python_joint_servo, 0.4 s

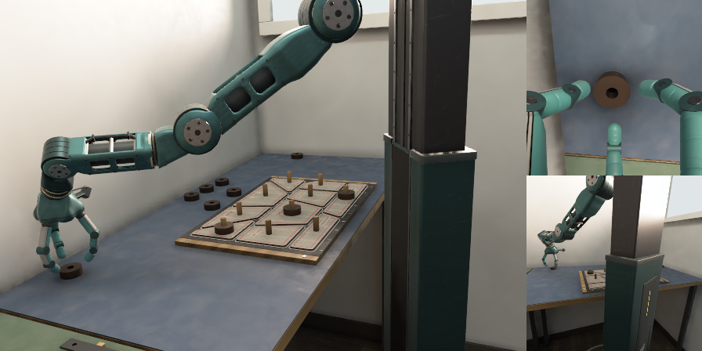R joints -6 49 42 -35 -71 -116, 661 0 862, 0 0 -100, -61 79 0, 62, tips 0 -39 152, 34 20 152, -34 20 152. Torso joints 689. Base. Camera 287 990 1287, -6 -96 -27, -100 8 -6
arm.servo_j([-0.104, 0.850, 0.735, -0.620, -1.239, -2.024])
arm.gripper.move(0.062)
arm.move_thumb(0.000, -0.039, 0.152)
arm.move_index(0.034, 0.020, 0.152)
arm.move_middle(-0.034, 0.020, 0.152)
torso.move(0.689)
base.move(0.000, 0.000, 0.000)

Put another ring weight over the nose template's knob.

arm.servo_j([-0.097, 0.851, 0.709, -0.620, -1.211, -2.011])
arm.gripper.move(0.060)
arm.move_thumb(0.000, -0.037, 0.152)
arm.move_index(0.032, 0.019, 0.152)
arm.move_middle(-0.032, 0.019, 0.152)
